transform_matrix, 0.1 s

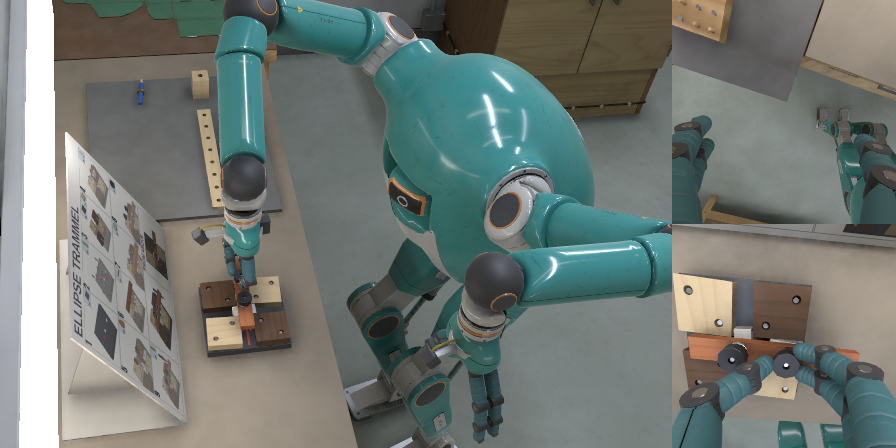R 491 30 68, 0 0 -100, -13 -99 0, 17, tips 0 -18 145, 12 16 146, -12 17 146. L 353 463 238, 0 0 -100, 0 -100 0, 126, tips 0 75 145, 12 -74 147, -12 -74 147. Base. Camera 929 986 1339, -37 -57 -73, -89 46 9
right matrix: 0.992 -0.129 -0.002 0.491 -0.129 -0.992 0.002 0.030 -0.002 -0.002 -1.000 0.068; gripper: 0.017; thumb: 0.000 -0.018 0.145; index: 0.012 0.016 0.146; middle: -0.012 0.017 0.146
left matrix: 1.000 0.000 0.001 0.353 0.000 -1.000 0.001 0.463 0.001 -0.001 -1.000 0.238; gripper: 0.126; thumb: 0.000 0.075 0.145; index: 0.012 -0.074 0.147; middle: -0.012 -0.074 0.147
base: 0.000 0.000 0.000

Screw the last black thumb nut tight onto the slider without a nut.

right matrix: 0.992 -0.125 -0.002 0.491 -0.125 -0.992 0.003 0.031 -0.003 -0.002 -1.000 0.067; gripper: 0.019; thumb: 0.000 -0.019 0.145; index: 0.012 0.018 0.146; middle: -0.012 0.018 0.146
left matrix: 1.000 0.000 0.000 0.353 0.000 -1.000 0.001 0.463 0.000 -0.001 -1.000 0.238
